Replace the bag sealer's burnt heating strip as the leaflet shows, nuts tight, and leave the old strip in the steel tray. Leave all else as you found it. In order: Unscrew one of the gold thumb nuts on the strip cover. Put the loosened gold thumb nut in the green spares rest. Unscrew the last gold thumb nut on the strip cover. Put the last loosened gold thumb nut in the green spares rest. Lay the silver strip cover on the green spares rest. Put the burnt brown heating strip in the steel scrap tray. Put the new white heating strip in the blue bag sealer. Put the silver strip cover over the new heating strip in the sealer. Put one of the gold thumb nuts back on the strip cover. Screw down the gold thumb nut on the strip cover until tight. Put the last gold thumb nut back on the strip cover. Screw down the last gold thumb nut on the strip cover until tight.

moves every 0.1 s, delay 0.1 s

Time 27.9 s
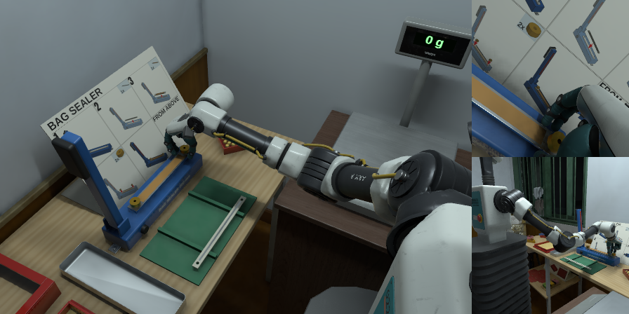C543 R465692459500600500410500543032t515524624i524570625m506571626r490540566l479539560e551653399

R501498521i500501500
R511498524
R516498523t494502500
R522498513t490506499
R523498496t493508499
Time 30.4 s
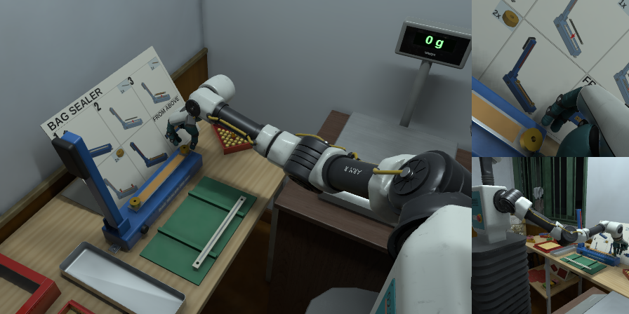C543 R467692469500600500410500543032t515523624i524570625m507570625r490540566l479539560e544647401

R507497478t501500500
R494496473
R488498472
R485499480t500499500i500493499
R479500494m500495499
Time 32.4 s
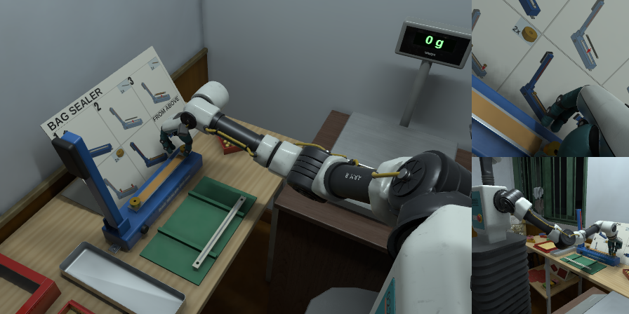C543 R462692461500600500410500543032t515523624i524569625m506570625r490540566l479539560e545651399

R514498524m500501501
R519498519t493505499
R523498505t493508499
R519498488t498503500
R507497477t500500501
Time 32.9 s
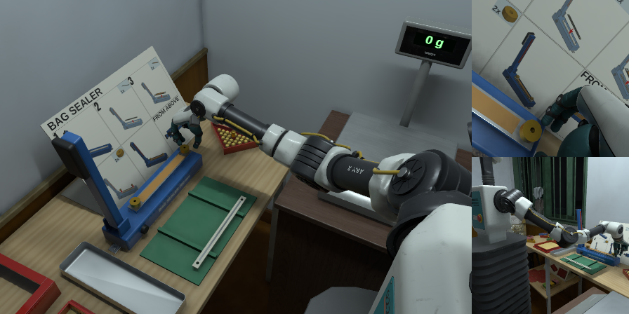C543 R470692468500600500410500543032t514524624i524570625m506571626r490540566l479539560e547648402

R494496473t501499501
R488498471
R485499481t501500500i500493500
R479499494i500496500m501495499
R482498509i500499500m500494499
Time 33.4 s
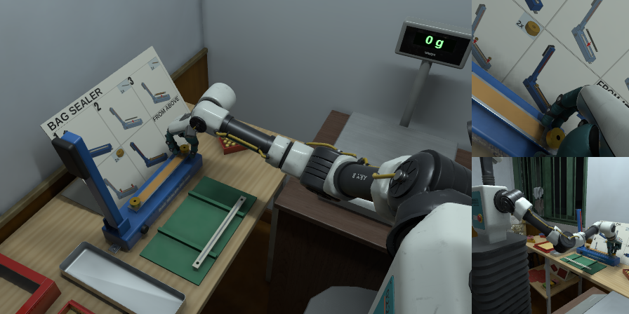C543 R466692459500600500410500543033t515523625i524570626m506573626r490540566l479539560e552653400

R494498518m500498500
R507499522i500501500m500500499
R513497524m500501500
R519498519t492505499
R523498505t492508498
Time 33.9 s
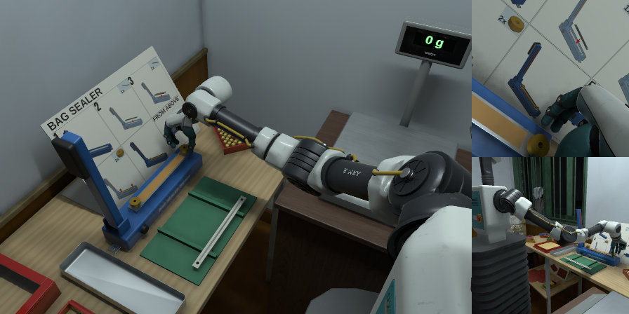C543 R465692467500600500410500543037t518518625i524570625m506570625r490540566l479539560e543648400

R519498488t498504499
R507497477t501500500
R495496474
R488498472
R485499481i500493499
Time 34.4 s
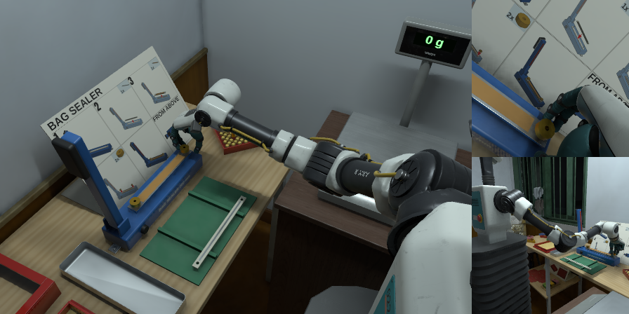C543 R469692462500600501410500543035t515524624i524576626m506572626r490540566l479539560e554651402

R478499493i500495499
R482498508i500499500m500495499
R494498518
R507499523m500500499
R513497524m500501500
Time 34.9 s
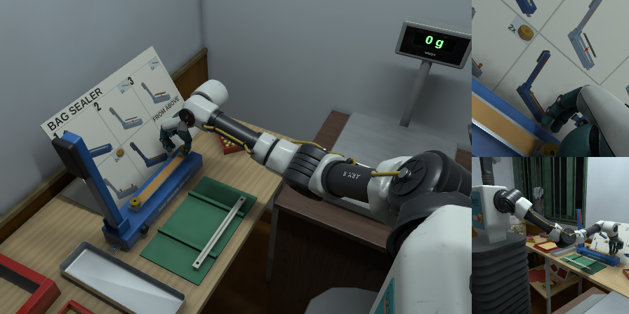C543 R462692463500600499410500543034t520521625i524570625m506570625r490540566l479539560e543650399

R519498518t492505499
R523498505t492509499
R520498488t497504500
R507497478t501500500
R494497473
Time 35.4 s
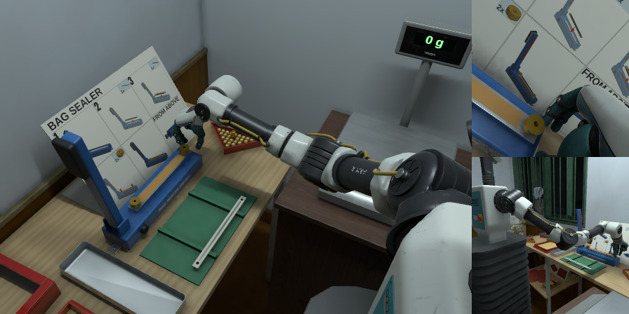C543 R471692466500600501410500543033t514524624i523573626m506571625r490540566l479539560e553650403

R488498471
R485499480i500493499
R479499494m501495499
R482498510i500499500
R495498518i500501500
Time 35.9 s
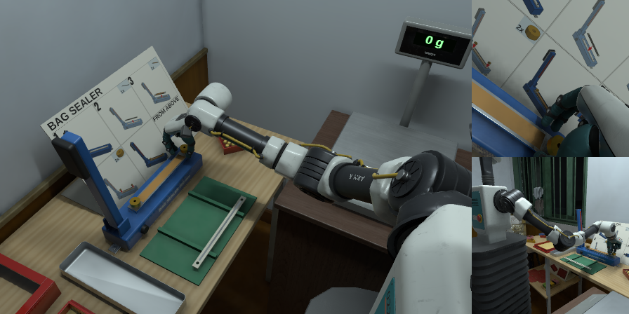C543 R463692459500600500410500543031t515524624i524569625m506571625r490540566l479539560e549653399

R507499522
R513498524t498501500
R517498518t495506500
R522498503t497508499
R520498487t499502500m500501500
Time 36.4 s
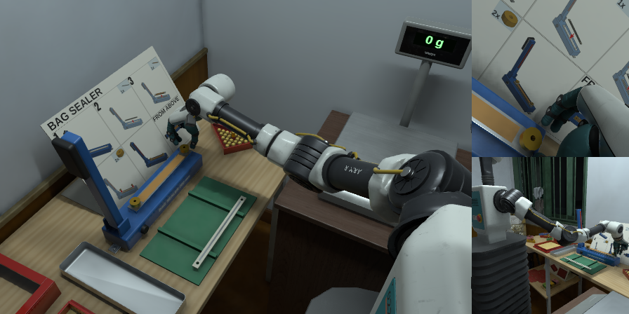C543 R467692469500600500410500543032t515523625i524570625m507570625r490540566l479539560e543647401

R508497477
R495497474t501499500
R488498473
R490499485i500493499m500498500
R494500505m500494499
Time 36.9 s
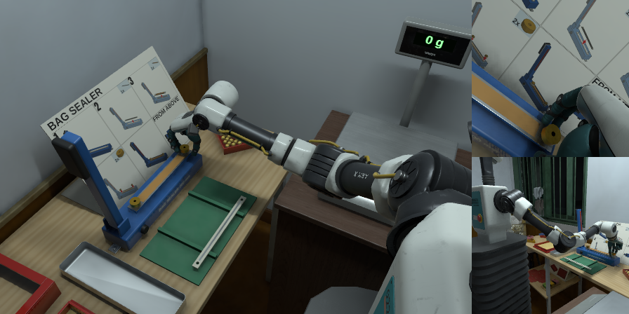C543 R467692459500600500410500543034t515523624i524570625m507574626r490540566l479539560e553653400

R498499517i500499500m500495499
Ri500501500
Rm500500499
R501498498m500501500
hold
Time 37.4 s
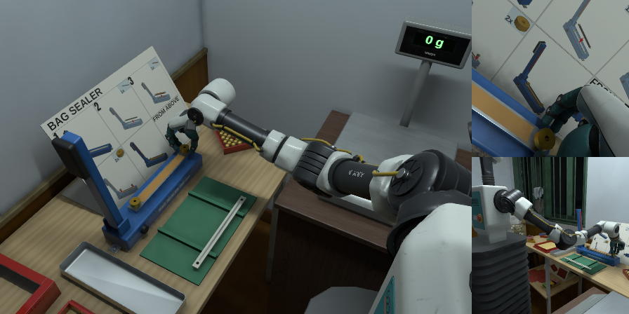C543 R467692464500600500410500543032t515523624i524570625m507570625r490540566l479539560e548650401

Rt500505500i500496500m500496500
hold
Ri500496500m500496500
Rt500504500i500496500m500496500
Rt500499500i500496500m500496500
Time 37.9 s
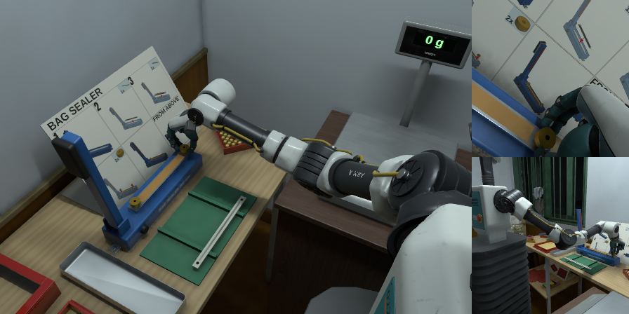C543 R467692464500600500410500543023t515527624i524566625m507565625r490540566l479539560e548650401

Ri500498500m500496500
Rt500506499m500499500
Rt501516496i499496498m499497498r500500497l500500498
Rt502518495i498494498m499495497l501500497
Rr500500497
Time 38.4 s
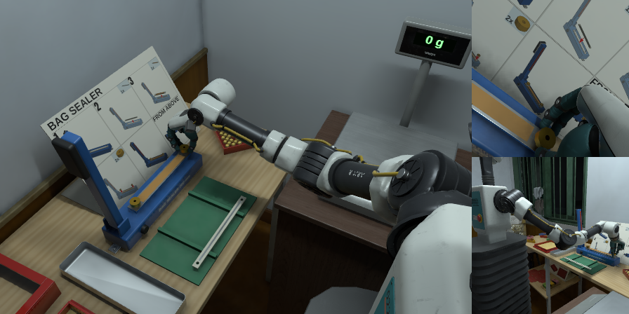C543 R467692464500600500410500543020t515529624i524564625m506563625r490540564l479539558e548650401

Ri499492498m500494498r500500497l501501497
Rt501516496i499491498m500493498
Rt501517495r500500497l500500498
Rt501518494i498491497m500493497r500500497l500500498
R500497499500498500500t502519494l500500498
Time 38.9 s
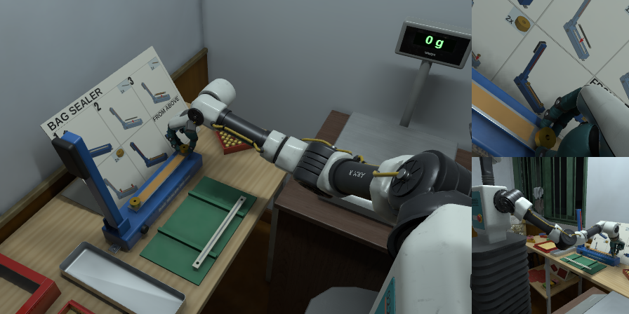C543 R467692464500600500410500543018t515530624i524564625m506562625r491540560l479540554e549650401

R500497499500493500500i498491497m500493497r499501498l500501498
R500496499500490500500t502520493i498490497m500492497r499501498
R500495499500489501500t502521493l500501499
R500495499500490501500r500501499l500501499
R500496499501490501500
